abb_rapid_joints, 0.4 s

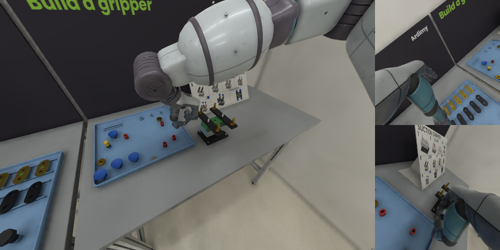R joints 149 31 -114 124 88 -103 153, 608 -112 108, 1 1 -100, 40 -92 -1, 7, tips 24 37 134, 27 74 135, 9 55 81. L joints 44 82 37 116 88 -104 21, 505 547 357, 0 0 -100, -100 0 0, 119, tips 21 14 152, 30 -130 154, 6 -130 154. Torso joints 364. Base. Head -15 42. Camera 238 -21 441, 72 -19 -67, -26 -97 0
T_ROB_R: MoveAbsJ [149.5,31.3,-113.8,123.8,88.0,-102.6,152.8], vmax, fine, tool0;
T_ROB_R: g_MoveTo 7.3;
T_ROB_R: Set_thumb [23.8,36.7,133.6];
T_ROB_R: Set_index [27.0,73.8,135.4];
T_ROB_R: Set_middle [8.8,55.1,81.2];
T_ROB_L: MoveAbsJ [44.1,81.5,37.2,115.5,88.1,-103.9,20.9], vmax, fine, tool0;
T_ROB_L: g_MoveTo 119.0;
T_ROB_L: Set_thumb [21.4,13.5,151.9];
T_ROB_L: Set_index [29.9,-129.6,153.6];
T_ROB_L: Set_middle [5.7,-130.1,154.5];
Set_torso [364.5];
Set_base [0.0,0.0,0.0];
Set_head [-14.9,41.7];

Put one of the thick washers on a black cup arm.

T_ROB_R: MoveAbsJ [153.1,38.3,-115.4,123.3,93.0,-106.8,155.8], vmax, fine, tool0;
T_ROB_R: g_MoveTo 0.0;
T_ROB_R: Set_thumb [24.1,40.0,132.2];
T_ROB_R: Set_index [27.6,69.9,133.6];
T_ROB_R: Set_middle [8.8,54.6,81.5];
T_ROB_L: MoveAbsJ [44.1,81.6,37.2,115.5,88.1,-103.9,20.9], vmax, fine, tool0;
Set_base [0.0,0.1,0.0];
Set_head [-14.8,41.7];
